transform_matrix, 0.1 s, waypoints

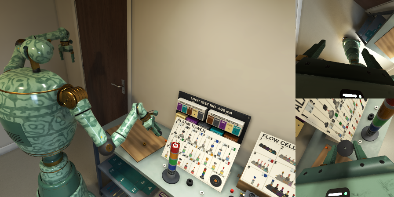R 330 -619 214, 19 -63 -75, -95 -30 0, 48. L 518 287 507, 0 0 -100, 0 -100 0, 110. Base. Camera -561 -900 943, 82 34 -46, 40 -91 4
right matrix: 0.225 -0.955 0.194 0.330 -0.716 -0.298 -0.632 -0.619 0.661 0.003 -0.750 0.214; gripper: 0.048
left matrix: 1.000 0.001 0.003 0.518 0.001 -1.000 0.001 0.287 0.003 -0.001 -1.000 0.507; gripper: 0.110
base: 0.000 0.000 0.000

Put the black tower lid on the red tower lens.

right matrix: 0.235 -0.951 0.202 0.300 -0.709 -0.309 -0.634 -0.654 0.665 0.006 -0.746 0.242; gripper: 0.041
left matrix: 1.000 0.001 0.000 0.517 0.001 -1.000 0.000 0.287 0.000 0.000 -1.000 0.507
